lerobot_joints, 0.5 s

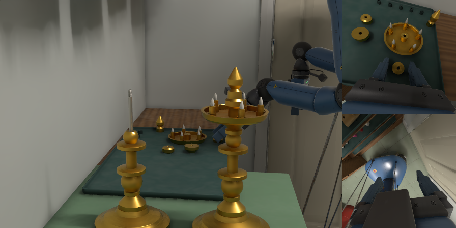R joints 0 -26 132 0 -106 0, 272 -215 843, 0 0 -100, 0 -100 0, 94. L joints -26 -19 109 -37 -63 -121, 439 175 810, 65 28 -70, 40 -92 0, 54. Torso joints 693. Base. Camera -180 1589 1230, 48 -85 -22, -87 -49 0
{"right_j1.pos": -0.1, "right_j2.pos": -25.7, "right_j3.pos": 131.7, "right_j4.pos": 0.0, "right_j5.pos": -106.1, "right_j6.pos": 0.1, "right_grip.pos": 100, "left_j1.pos": -25.8, "left_j2.pos": -18.5, "left_j3.pos": 109.1, "left_j4.pos": -37.3, "left_j5.pos": -63.0, "left_j6.pos": -121.4, "left_grip.pos": 57, "t1.pos": 692.9, "forward.pos": 0.0, "left.pos": 0.0, "turn_left.pos": 0.0}

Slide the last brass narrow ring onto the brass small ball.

{"right_j1.pos": -0.1, "right_j2.pos": -25.6, "right_j3.pos": 131.7, "right_j4.pos": 0.0, "right_j5.pos": -106.1, "right_j6.pos": 0.1, "right_grip.pos": 100, "left_j1.pos": -25.5, "left_j2.pos": -18.3, "left_j3.pos": 108.6, "left_j4.pos": -36.7, "left_j5.pos": -62.6, "left_j6.pos": -121.7, "left_grip.pos": 23, "t1.pos": 692.9, "forward.pos": 0.0, "left.pos": -0.1, "turn_left.pos": 0.0}
